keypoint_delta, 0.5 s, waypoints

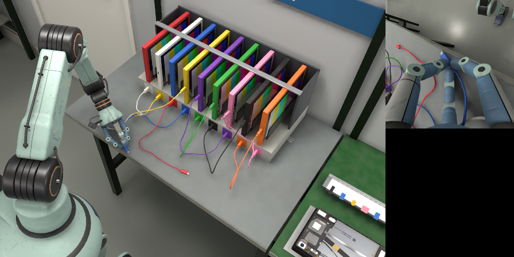R -271 1190 859, 42 69 -59, -39 73 56, 5, tips 0 -11 147, 9 4 146, -10 4 146. Base. Camera 1205, -1 79 62, 100 1 0

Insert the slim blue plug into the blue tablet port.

R500500500498504503502497497t500509499i494497500m506497500 B500500500
